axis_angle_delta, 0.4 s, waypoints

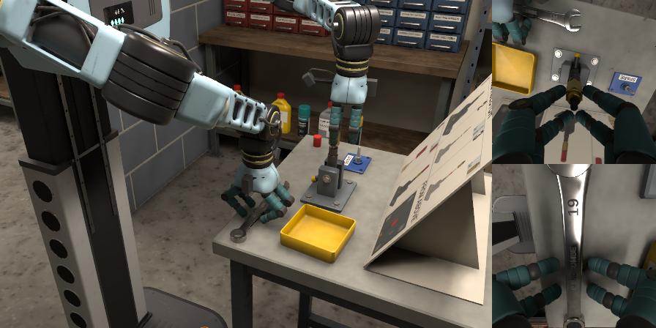R 366 12 -5, 0 0 -100, 100 -3 0, 29, tips 19 -22 109, 19 23 109, -19 23 109, -19 -23 109. L 495 152 144, 0 0 -100, -15 99 0, 20, tips 19 18 131, 19 -18 131, -19 -8 128, -19 10 128. Base. Camera 682 -688 575, -38 77 -51, 90 43 -1

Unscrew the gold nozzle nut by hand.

right position: 0.0 0.0 0.0; gripper: 2.9; thumb: 0.0 -0.1 0.0; index: 0.0 0.1 0.0; middle: 0.0 0.1 -0.1; ring: 0.0 0.0 0.0
left position: -0.1 -0.8 0.0; rotation: 0.00 0.00 -1.00 24.6; gripper: 2.7; thumb: 0.0 0.3 0.0; index: 0.0 -0.4 0.0; middle: 0.0 -1.3 0.2; ring: 0.0 1.1 0.2
base: 0.0 0.0 0.0
